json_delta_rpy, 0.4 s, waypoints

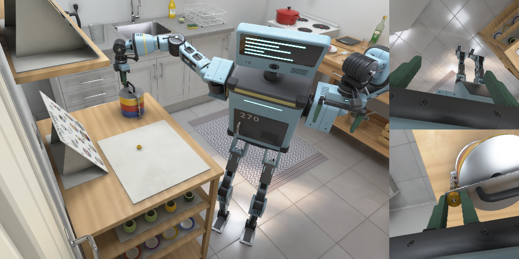R 67 -820 171, 0 0 -100, 52 86 0, 23. L 341 266 435, 0 0 -100, 0 -100 0, 110. Base. Camera 1235 118 970, -73 -29 -62, -41 91 6

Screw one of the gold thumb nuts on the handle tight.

{"right": {"position": {"x": 0.0, "y": -0.7, "z": 2.1}, "rotation": {"roll": 0.0, "pitch": 0.0, "yaw": 17.2}, "grip": 0.34}, "left": {"position": {"x": 0.1, "y": 0.0, "z": 0.0}, "rotation": {"roll": 0.1, "pitch": 0.1, "yaw": 0.0}}, "base": {"forward": 0.3, "left": -0.4, "turn_left": 0.0}}
